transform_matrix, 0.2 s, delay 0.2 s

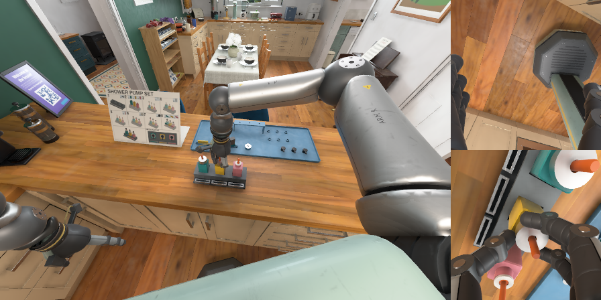R 531 -82 1060, 7 3 -100, 98 20 8, 32, tips 0 -20 144, 23 4 141, 0 31 149, -23 16 144. L 299 362 1038, 0 0 -100, 0 -100 0, 126, tips 0 76 145, 23 -74 147, 0 -74 147, -23 -74 147. Base. Camera 132 -15 1588, 65 -14 -75, -22 -98 0
right matrix: -0.201 0.977 0.073 0.531 0.979 0.200 0.026 -0.082 0.011 0.077 -0.997 1.060; gripper: 0.032; thumb: 0.000 -0.020 0.144; index: 0.023 0.004 0.141; middle: 0.000 0.031 0.149; ring: -0.023 0.016 0.144
left matrix: 1.000 0.000 0.001 0.299 0.000 -1.000 0.002 0.362 0.001 -0.002 -1.000 1.038; gripper: 0.126; thumb: 0.000 0.076 0.145; index: 0.023 -0.074 0.147; middle: 0.000 -0.074 0.147; ring: -0.023 -0.074 0.147
base: 0.000 0.000 0.000

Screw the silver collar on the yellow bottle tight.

right matrix: -0.199 0.977 0.073 0.530 0.980 0.197 0.026 -0.082 0.011 0.077 -0.997 1.059; gripper: 0.046; thumb: 0.000 -0.030 0.144; index: 0.023 0.022 0.144; middle: 0.000 0.037 0.147; ring: -0.023 0.028 0.145
